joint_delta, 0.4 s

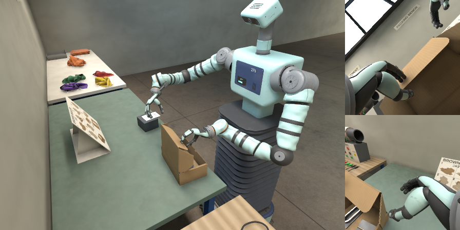R joints 37 50 -25 99 92 -71 60, 519 -179 1034, -14 59 -80, 99 13 -8, 55, tips 13 6 104, 18 73 106, 3 73 105. L joints 22 22 -59 110 -34 -82 104, 459 46 971, 78 -1 -63, -63 1 -78, 30, tips 13 -17 105, 17 -60 105, 3 -60 105. Torso joints 337. Base. Camera 807 742 1576, -33 -80 -50, -91 40 -4

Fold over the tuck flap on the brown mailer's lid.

R500500500500500500500501t500500500i500500500m500500500 L515470579618719398341526t500512500i500487500m500484500 B500500500
